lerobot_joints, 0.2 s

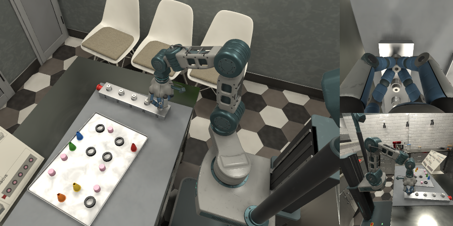R joints 65 -51 3 121 0 56 -52, 429 -225 86, 0 0 -100, 79 62 0, 13, tips 0 -15 158, 15 0 157, 0 17 158, -17 0 157. Torso joints 583. Base. Camera 228 496 993, 13 -59 -79, -96 -28 5
{"j1.pos": 65.1, "j2.pos": -50.9, "j3.pos": 3.4, "j4.pos": 121.0, "j5.pos": -0.2, "j6.pos": 55.6, "j7.pos": -52.1, "grip.pos": 8, "thumb_x.pos": 0.0, "thumb_y.pos": -15.0, "thumb_z.pos": 157.7, "index_x.pos": 15.4, "index_y.pos": 0.0, "index_z.pos": 157.1, "middle_x.pos": 0.0, "middle_y.pos": 17.4, "middle_z.pos": 157.7, "ring_x.pos": -17.2, "ring_y.pos": 0.0, "ring_z.pos": 156.9, "t1.pos": 583.3, "forward.pos": 0.0, "left.pos": 0.0, "turn_left.pos": 0.0}

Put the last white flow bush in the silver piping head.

{"j1.pos": 65.1, "j2.pos": -50.9, "j3.pos": 3.9, "j4.pos": 121.6, "j5.pos": -0.3, "j6.pos": 54.4, "j7.pos": -52.1, "grip.pos": 0, "thumb_x.pos": 0.0, "thumb_y.pos": -6.0, "thumb_z.pos": 153.6, "index_x.pos": 3.2, "index_y.pos": 0.0, "index_z.pos": 150.9, "middle_x.pos": 0.0, "middle_y.pos": 2.6, "middle_z.pos": 150.8, "ring_x.pos": -5.8, "ring_y.pos": 0.0, "ring_z.pos": 151.4, "t1.pos": 583.2, "forward.pos": 0.1, "left.pos": 0.0, "turn_left.pos": 0.0}
